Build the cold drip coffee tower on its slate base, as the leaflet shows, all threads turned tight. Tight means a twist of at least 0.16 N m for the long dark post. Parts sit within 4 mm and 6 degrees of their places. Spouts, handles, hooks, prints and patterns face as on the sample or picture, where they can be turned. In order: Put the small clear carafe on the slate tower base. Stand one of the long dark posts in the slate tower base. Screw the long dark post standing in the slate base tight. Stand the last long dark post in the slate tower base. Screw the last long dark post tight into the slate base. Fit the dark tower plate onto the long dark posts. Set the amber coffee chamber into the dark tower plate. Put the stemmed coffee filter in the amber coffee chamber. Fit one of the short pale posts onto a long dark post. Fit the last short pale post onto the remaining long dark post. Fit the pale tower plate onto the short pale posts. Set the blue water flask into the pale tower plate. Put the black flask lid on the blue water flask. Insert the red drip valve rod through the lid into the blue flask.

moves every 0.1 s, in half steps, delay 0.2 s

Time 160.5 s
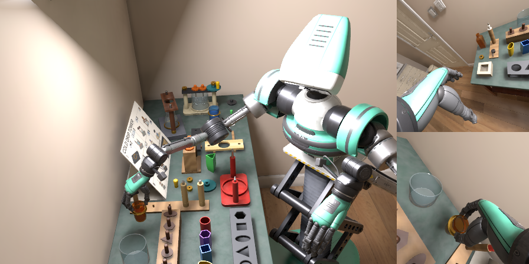C533 R421770556499600500408499461041t515519624i523575626m506575625r490541557l478541552e497744631 L567728460500600500579500561096t515512623i521394624m504394625r488393622l472396602e654729488

R519420561502508499500
R519422561501508498500
R517420562499508498500
R517422562499508498500
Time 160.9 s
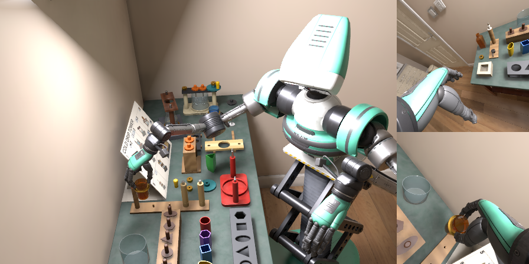C533 R425753569499600500406499467041t515519624i523575626m506575625r490542556l478542551e494741640 L567728460500600500579500561096t515512623i521394624m504394625r488393622l472396602e654729488

R515422562502506499500
R516428558502506499500
R512442545
R509460529499504498500
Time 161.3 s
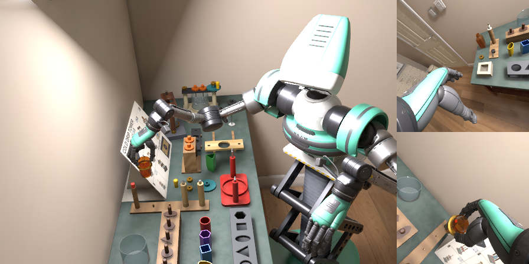C533 R429736582499600500404499472041t515519624i523575626m506575625r490542556l478542551e493737647 L567728460500600500579500561096t515512623i521394624m504394625r488393622l472396602e654729488

R505480515
R502494506
R501498502502500499500
R500498500
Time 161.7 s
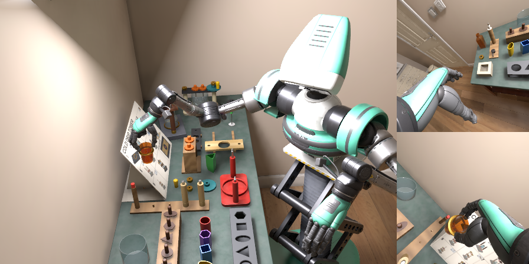C533 R430729588499600499403499474041t515519624i523575626m506575625r490542556l478542551e492735648 L567728460500600500579500561096t515512623i521394624m504394625r488393622l472396602e654729488

hold
hold
B500500493
B500500482
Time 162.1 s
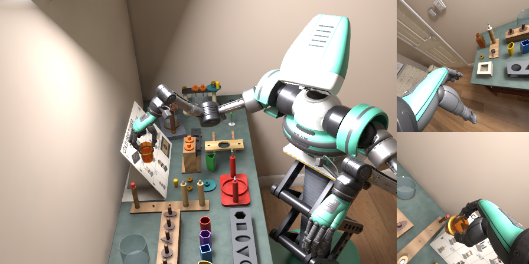C533 R430729588500600500403500474041t515519624i523575626m506575625r490542556l478542551e492735648 L567728460500600500579500561096t515512623i521394624m504394625r488393622l472396602e654729488

B500501469
B500501457
B500501446
B500501437
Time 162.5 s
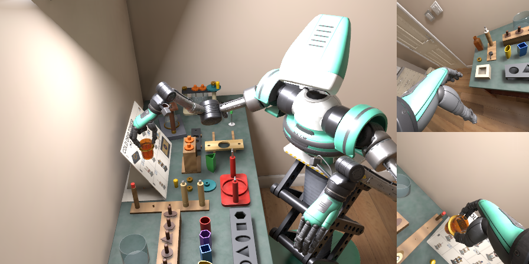C533 R430729599500600500402500481041t515519624i523575626m506575625r490542556l478542551e496735657 L558728462500600500583500556096t515512623i521394624m504394625r488393622l472396602e644729484

B500501431
B500501426
B500501423
B499502423
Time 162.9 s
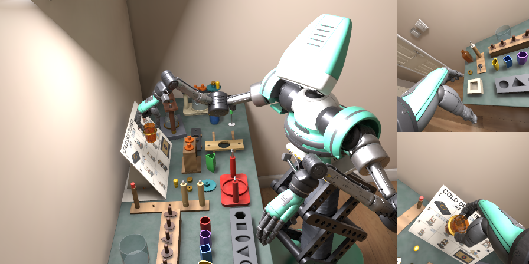C533 R431729627500600500400500497041t515519624i523575626m506575625r490542556l478542551e505735672 L535728472500600500591500541096t515512623i521394624m504394625r488393622l472396602e626729480

B499502426
B500501431
B500501438
B500501447
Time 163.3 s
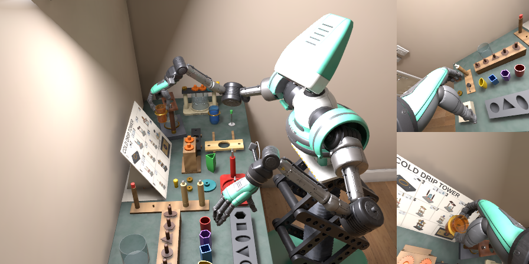C533 R441730666500600500402500520041t515519624i523575626m506575625r490542556l478542551e523735692 L507728490500600500598500519096t515512623i521394624m504394625r488393622l472396602e597729477

B500501458
B500500469
B500500482
hold
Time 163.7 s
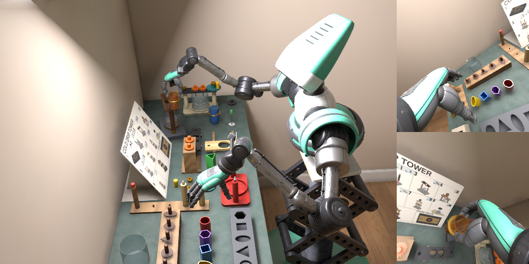C533 R454730693500600500407500536041t515519624i523575626m506575625r490542556l478542551e541735705 L489728509500600500600500502096t515512623i521394624m504394625r488393622l472396602e574729480

hold
hold
Rt502516497i499490498r500501499
hold
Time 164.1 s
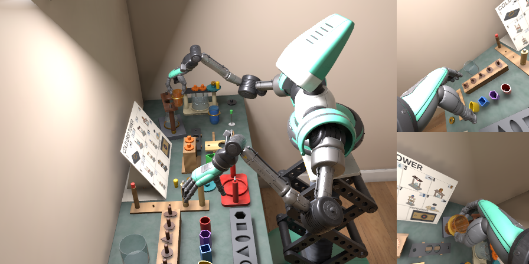C533 R456730696500600500408500538041t515519624i523575626m506575625r490542556l478542551e542735706 L487728511500600500600500500096t515512623i521394624m504394625r488393622l472396602e573729481

hold
R493496519
R485496540
R476498566
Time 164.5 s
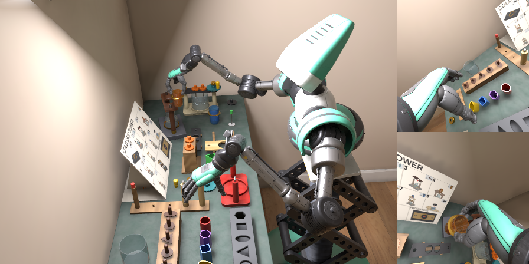C533 R456729696500600500408500538041t516519624i523575625m506575625r490543556l478542551e542735706 L487728511500600500600500500096t515512623i521394624m504394625r488393622l472396602e573729481

R468502587
R465502598
R463506599
R463520593500502500500
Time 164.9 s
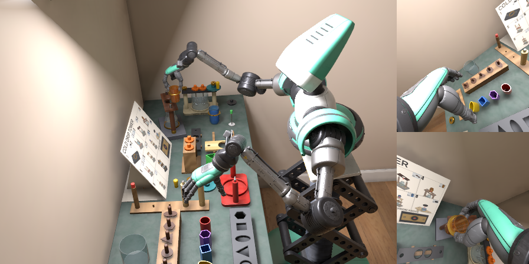C533 R450730711500600500408500538041t516519624i523575625m506575625r490543556l478542551e541730708 L487728511500600500600500500096t515512623i521394624m504394625r488393622l472396602e573729481

R467534583500504500500
R477536561501504502500
R486530542502504501500
R492516521
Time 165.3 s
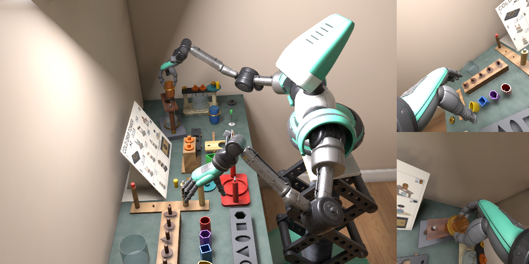C533 R443735730501600499408501540041t516519624i523575625m506575625r490543556l478542551e538725707 L487728511500600500600500500096t515512623i521394624m504394625r488393622l472396602e573729481

hold
R500498500501500502500
Rt500517496
hold
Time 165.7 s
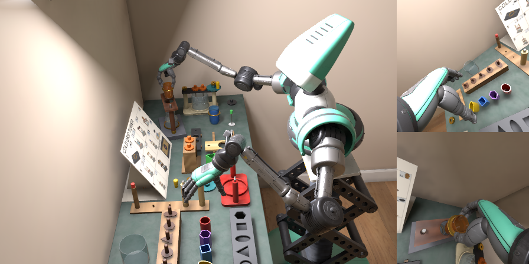C533 R441738734501600500409501541041t516519624i523575625m506575625r490543556l478542551e538724706 L487728511500600500600500500096t515512623i521394624m504394625r488393622l472396602e573729481

hold
hold
R501500498
R499506498
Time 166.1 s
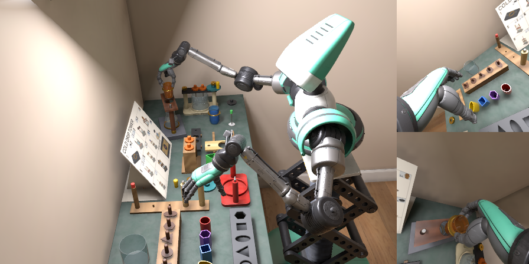C533 R441738734500600500409500541041t515519624i523575625m506575625r490543556l478542551e538725707 L487728511500600500600500500096t515512623i521394624m504394625r488393622l472396602e573729481

R499510498
R499510496499500502500
R499508496
R499510498
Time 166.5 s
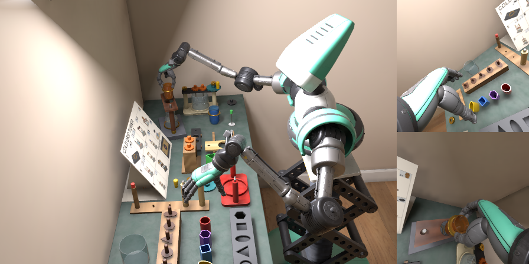C533 R441740734500600500409500541041t515519624i523575625m506575625r490543556l478542551e539726707 L487728511500600500600500500096t515512623i521394624m504394625r488393622l472396602e573729481

R499510498
R499510498
R500510500
R500510500
